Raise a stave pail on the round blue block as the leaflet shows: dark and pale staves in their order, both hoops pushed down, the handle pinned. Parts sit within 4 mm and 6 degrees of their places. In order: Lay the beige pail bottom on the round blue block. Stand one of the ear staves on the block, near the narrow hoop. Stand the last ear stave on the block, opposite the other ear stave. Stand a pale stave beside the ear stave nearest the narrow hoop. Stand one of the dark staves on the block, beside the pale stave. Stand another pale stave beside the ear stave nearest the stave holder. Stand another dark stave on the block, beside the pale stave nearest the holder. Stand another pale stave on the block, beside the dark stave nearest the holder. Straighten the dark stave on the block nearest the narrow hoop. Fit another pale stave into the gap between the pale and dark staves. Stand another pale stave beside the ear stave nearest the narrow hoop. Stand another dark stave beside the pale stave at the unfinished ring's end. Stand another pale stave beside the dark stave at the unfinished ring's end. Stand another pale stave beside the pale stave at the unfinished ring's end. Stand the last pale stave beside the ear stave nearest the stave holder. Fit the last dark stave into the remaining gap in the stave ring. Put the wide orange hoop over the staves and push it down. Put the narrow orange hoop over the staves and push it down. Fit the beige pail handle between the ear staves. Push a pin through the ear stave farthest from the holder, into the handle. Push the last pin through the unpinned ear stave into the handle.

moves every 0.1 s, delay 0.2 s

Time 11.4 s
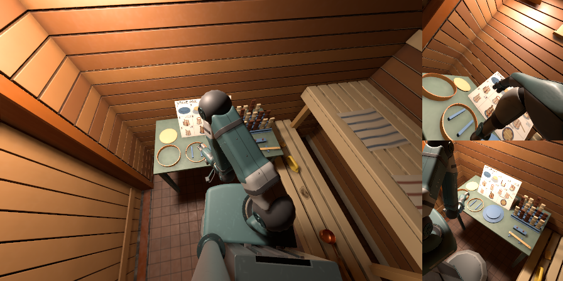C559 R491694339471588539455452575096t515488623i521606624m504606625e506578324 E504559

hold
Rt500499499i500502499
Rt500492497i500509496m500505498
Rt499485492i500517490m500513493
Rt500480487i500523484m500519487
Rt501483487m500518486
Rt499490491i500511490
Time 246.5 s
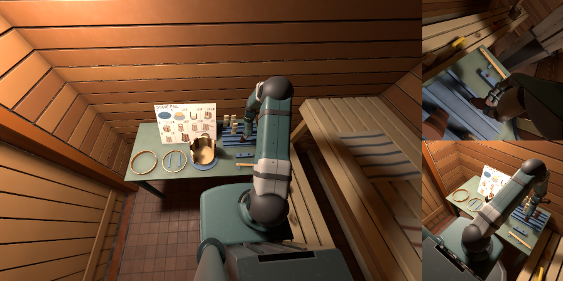C558 R561700390492593536505537407009t515535624i524559625m507558626e553575340 E496558

R501460489
R501453489500501500500
R500445493
R500441497
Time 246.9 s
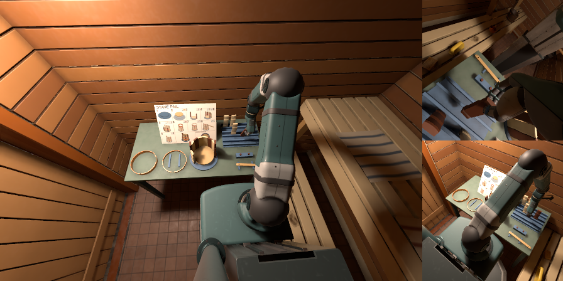C558 R561684386492593537505537407007t516536624i524559625m507557626e553564333 E496558

R499440499500498500500
R497442499500495501500t499512496m499492496
R490454495501484504500
R482469491502472507500
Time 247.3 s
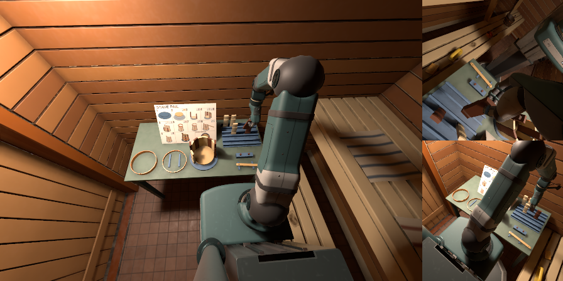C558 R561659385492592538506538408007t516536624i524559625m507557626e551550320 E496558

R477485488502463508500
R474496487503458509500
R473500487503455510500
R472500487503454509500
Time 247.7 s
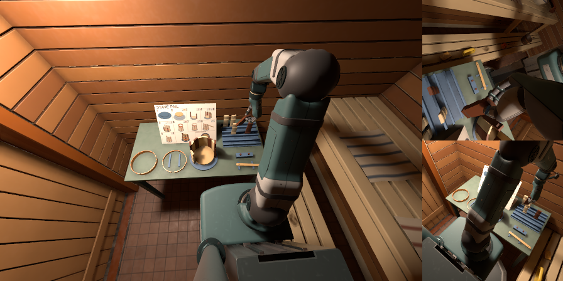C558 R551647380466589531542543420007t515536624i524559625m506557626e548542310 E496558

R471501487503454509500
R471501488503453508500
R471500489503452508500
R471500488503452508500
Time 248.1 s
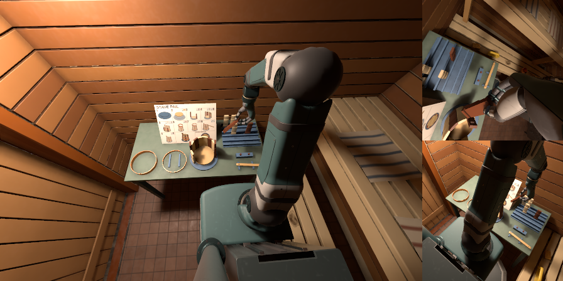C558 R537647373442582501577555466007t515536624i524559625m506557626e545539305 E496558

R470500488503451507500
R468500488502450507500
R468500488502449506500
R467500488502448506500
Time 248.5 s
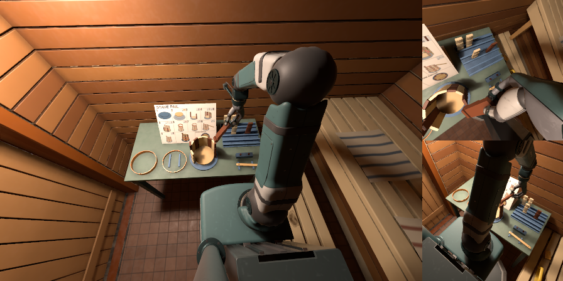C558 R523647366448576461572564527007t515536624i524559625m506557626e540538303 E496558

R467500487502447506500
R466500486502447505500
R466500484502446505500
R466499482501445505500
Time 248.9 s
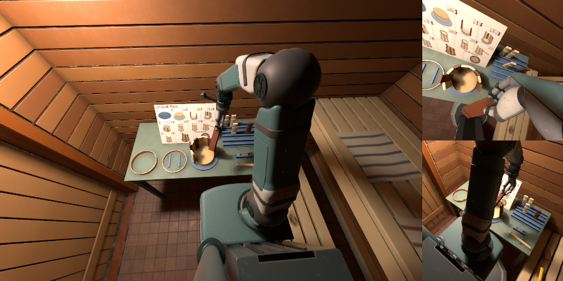C558 R509647359485574435525567570007t515536624i524559625m506557626e534538302 E496558

R466499481501445504500
R467500479501445504500
R468500477501445504500
R469499476502444503500t499511497
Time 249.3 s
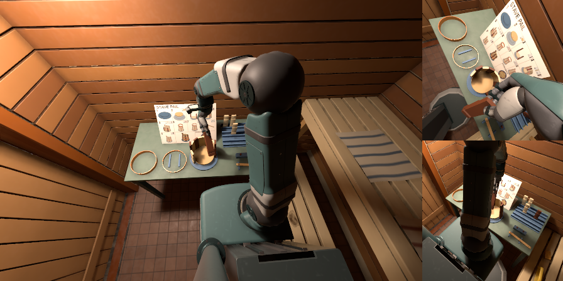C558 R496647351534576445460565565007t515536624i524559625m506557626e527538299 E496558

R470499474502444503500
R472499472501444502500
R473500472502445502500
R474501472502445502500
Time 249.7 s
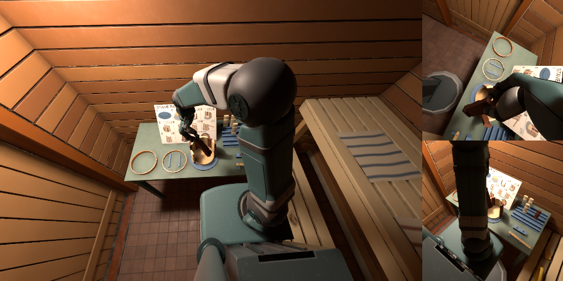C558 R483647342560579490422561512007t514536624i524558625m506557626e522537293 E496558

R476502473502446502500
R478507474502449501500
R482523479502460501500
R486540485501473501500
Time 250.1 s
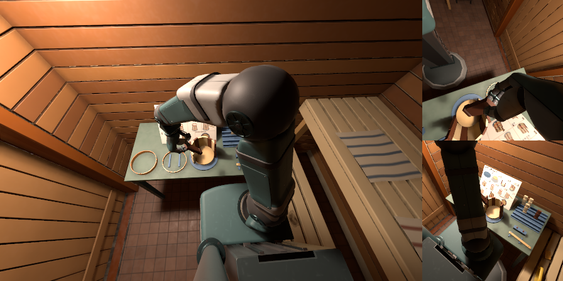C558 R471648331545580539436560451007t514536624i524558625m506557626e519535285 E496558

R492553491501485500500
R496559495
R498561496500499500500
R498560496500499501500
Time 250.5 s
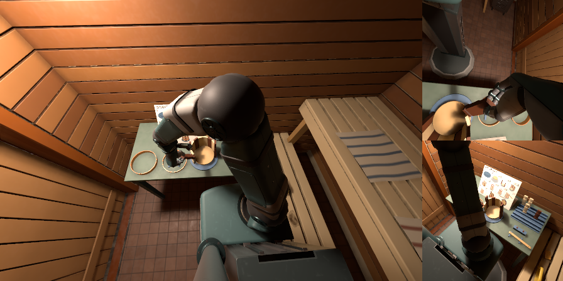C558 R466667326528580553457560433007t514536624i524558625m506557626e510539287 E496558

R498556496
R499549497
R499536498500499500500
R499523498
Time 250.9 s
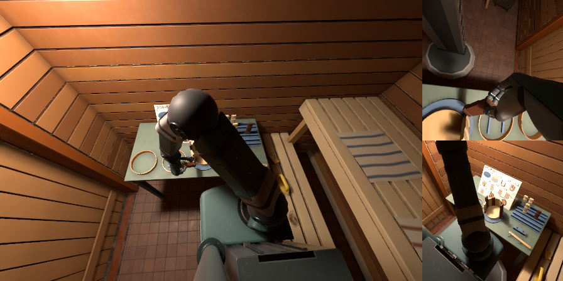C558 R465692325527580554458560432007t514536624i524558625m506557626e495552296 E496558

R500511498
hold
R501500500
hold
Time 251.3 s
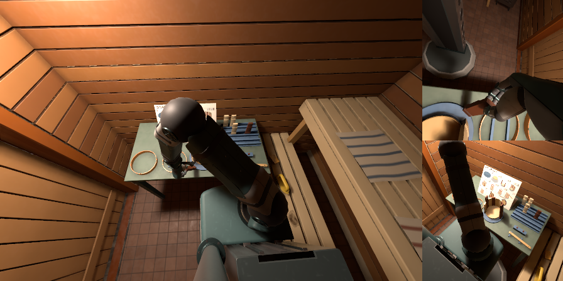C558 R464701324527580554459560432007t514535624i524558625m506557626e488560299 E496558

R501500501
R503501506500501500500
R506502511500502500500
R507504512500502499500
R506505510
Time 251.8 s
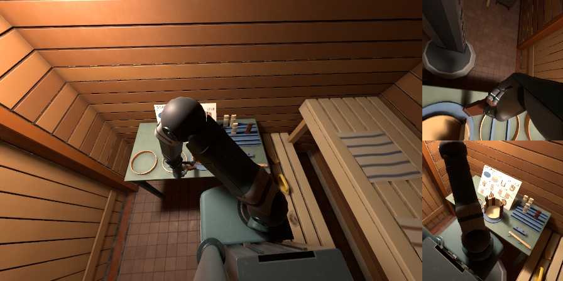C558 R465702326527580554458560432007t514535624i524558625m506557626e489561301 E496558

R504505507500501500500
R502505504500501500500t500509497i499497499m500494497
R501503502t500503499i500499500m500498499
Rt500499500i500501500m500501500
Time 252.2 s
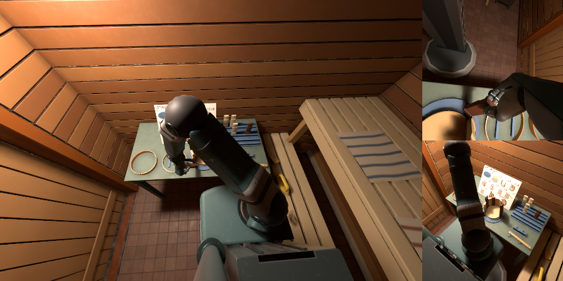C558 R467704329529580553457560433007t514535624i524558625m506557626e489562304 E496558

Rt500497500i500503500m500503500
Rt500495500i500505500m500505500
Rt500496500
Ri500501500
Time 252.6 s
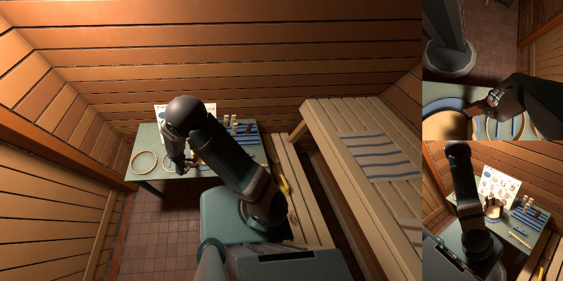C558 R467704330529580553457560433010t514534625i524559625m506559626e489563304 E496558

hold
Rm500501500
R502499503
R505497506
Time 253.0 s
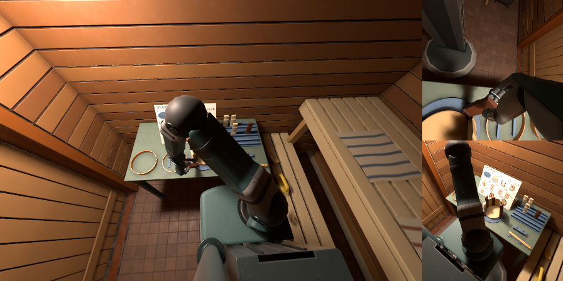C558 R468704330529580553457560433018t514530625i524562625m506563626e489563304 E496558

R507496509500501500500
R508495511
R509495512
R509496513
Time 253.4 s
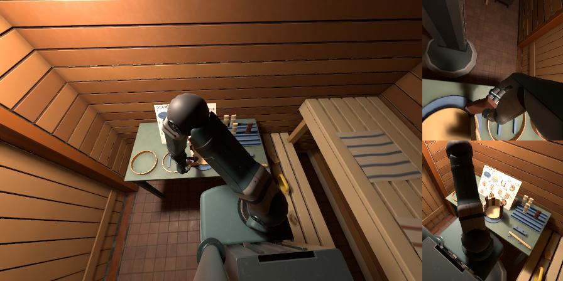C558 R470703333530580553456560433018t514530625i524562625m506564626e491562306 E496558

R510497514
R510498513
R509499512t501500500i500501500m500500499
R508499511
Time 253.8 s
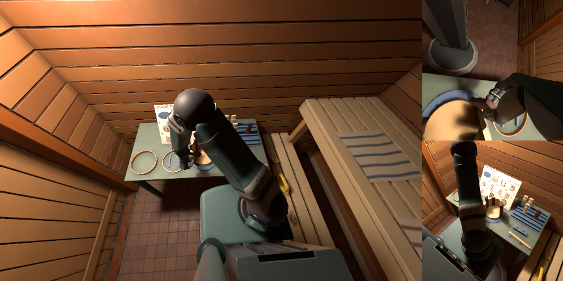C558 R473702338530580553456561433018t514530625i524562625m506564626e494561309 E496558

R506500509
R505500508500500500500t500495500i500506500m500505500
hold
R501500501i500505500
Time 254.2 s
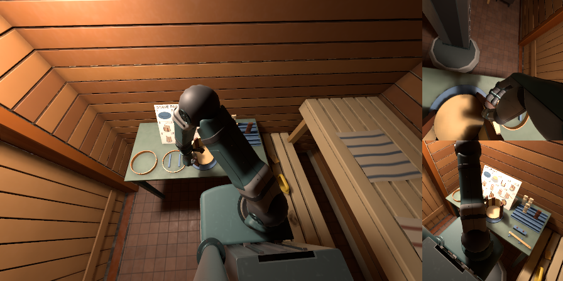C558 R476701343530579553457561433019t515530625i524563625m506564625e496561311 E496558

hold
hold
hold
R500493500
R500483500
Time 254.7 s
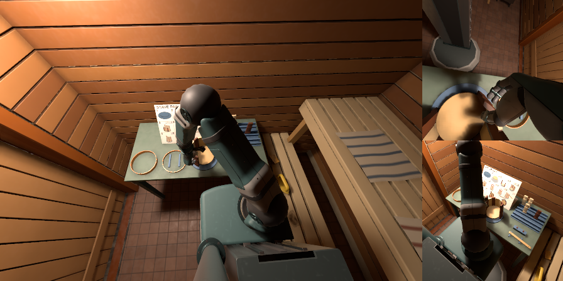C558 R477701344530579553457561433029t515525625i524569625m506568625e497561312 E496558

R501470500
R501458500
R502450503
R506450507499500499500m500501500
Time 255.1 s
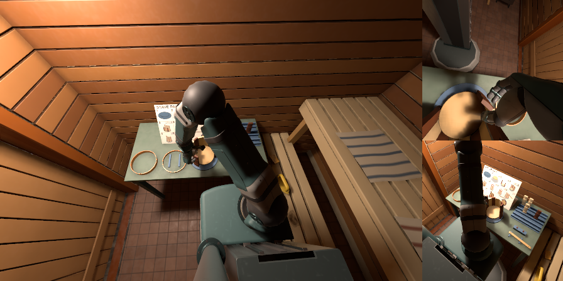C558 R477694344530579553457561433029t515525625i524569625m506568625e500556309 E496558

R516465519498499498500
R525482533498498498500
R532493543497497498500
R536498546497497498500
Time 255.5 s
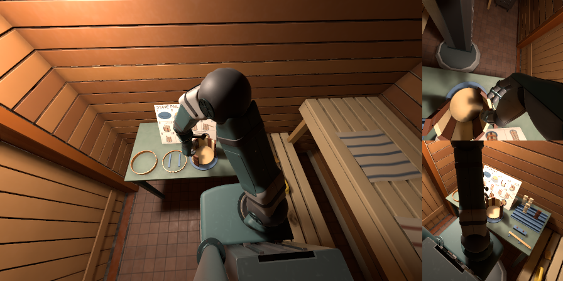C558 R481674348530579553458561433029t515525625i524569625m506569625e510545303 E496558

R537500546497497498500
R538500546496496499500
R537500547496495499500
R537501548497494500500
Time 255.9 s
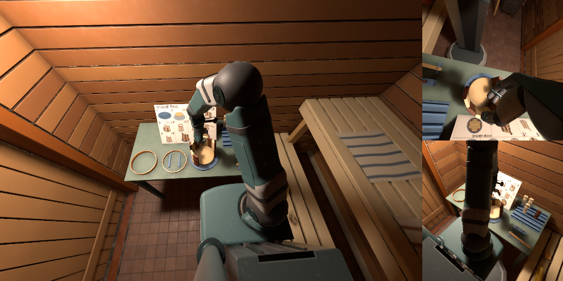C558 R495673367530581551463559428029t515525625i524569625m506569625e517548312 E496558

R537501547497494500500
R537500547496494501500
R537500547496493501500
R537501547497492502500
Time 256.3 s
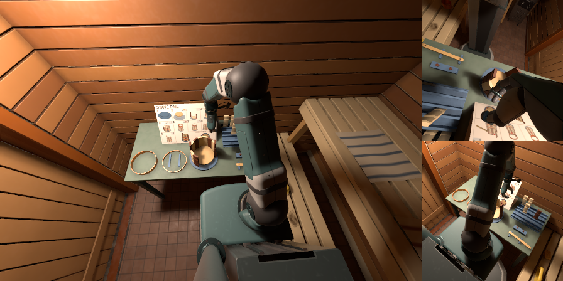C558 R512673388526584548470554422029t515525625i524569625m506569625e525555323 E496558

R537501547497491502500
R537501547497491502500
R535508546497491503500
R533517543497491503500
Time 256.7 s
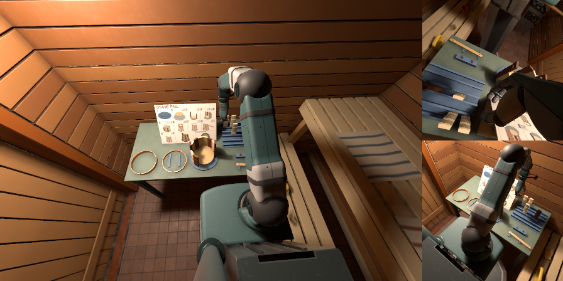C558 R528673409519587545479549415029t515525625i524569625m506569625e533567335 E496558

R525532533498493502500
R516543522499496502500
R507538511500498501500
R501526504
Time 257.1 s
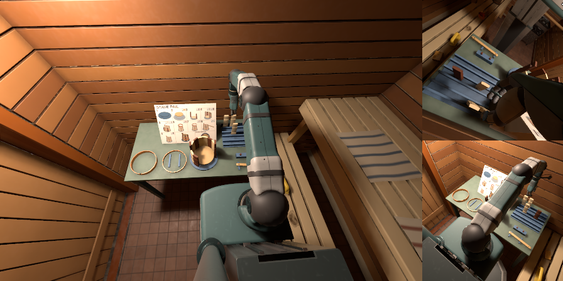C558 R542680426510590542488543410029t515525625i524569625m506569625e540591347 E496558

R499513501
R499504500501500500500
hold
hold
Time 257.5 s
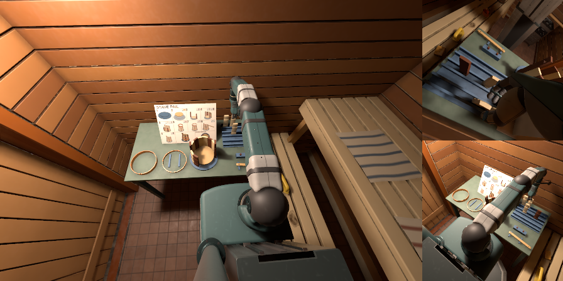C558 R544692429509590542489543410029t515525625i524569625m506569625e542604350 E496558

R500505499
R500511499
R500517500
R500520501
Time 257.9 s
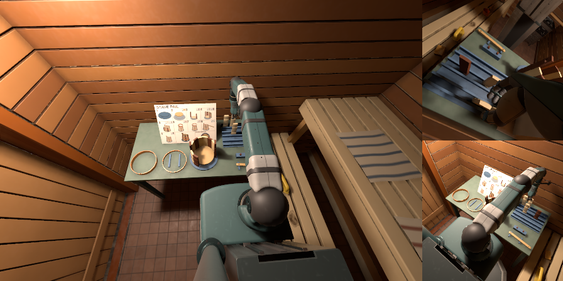C558 R544693429509590542490543410029t515525625i524569625m506569625e542604349 E496558

R500518500
R500512500
R500506500
hold
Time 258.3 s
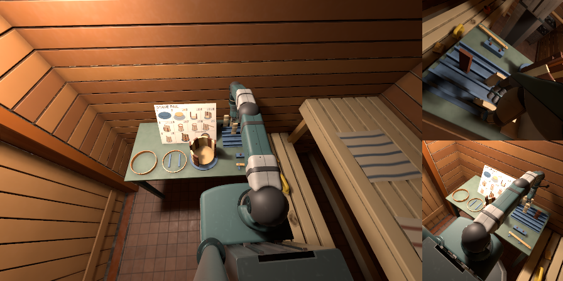C558 R544701429509590542490543410029t515525625i524569625m506569625e542611350 E496558

hold
Rt501506500i500496500m500495500
hold
Rt500506500m500495500
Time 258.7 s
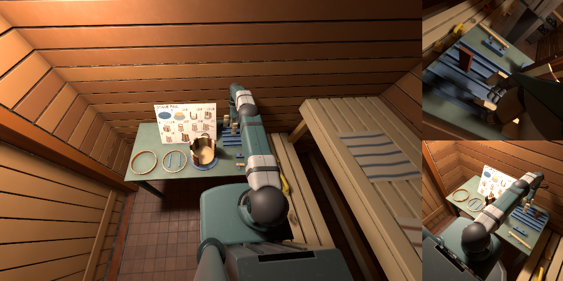C558 R544702429509590542490543410029t515525625i524569625m506569625e542612350 E496558

Rt500505500i500496500m500495500
Rt500505500i500496500m500495500
Rt500505500i500496500m500495500
Rt500505500i500496500m500495500
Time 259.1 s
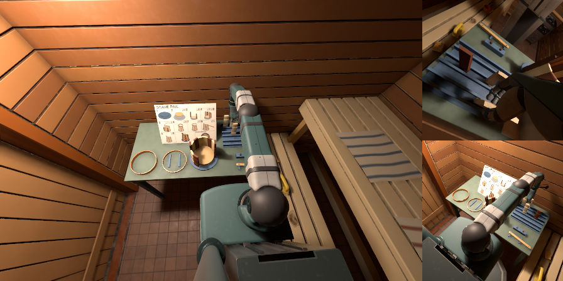C558 R544702429509590542490543410016t515532625i524564625m506563625e542612350 E496558

Rt500500499i500496500m500500499
Rt500504499i500499500m500498499
Rt501510497i499498499m500496498
Rt501515495i499497498m499493497
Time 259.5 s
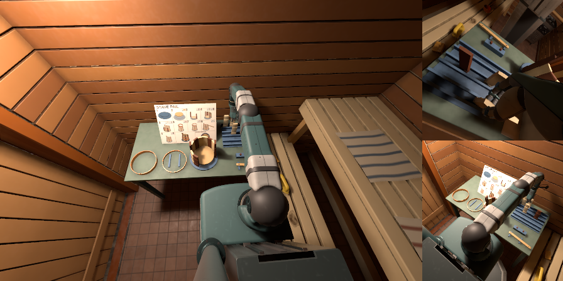C558 R544702429509590542490543410012t515533625i524560626m507561626e542612350 E496558

Ri499495498
Rm499492497
hold
hold
hold
